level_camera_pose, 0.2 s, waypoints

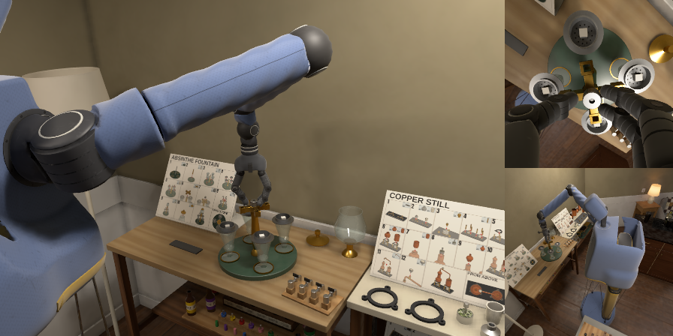R -37 646 1403, 0 100 0, 100 0 -1, 30, tips 0 -27 177, 15 26 178, -15 26 178. Base. Camera 891, -2 35 94, 100 6 0
R491661601500600500600500499030t500500500i500500500m500500500 B500500500

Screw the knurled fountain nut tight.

R491662601500600500600500499023t500505500i500495500m500495500
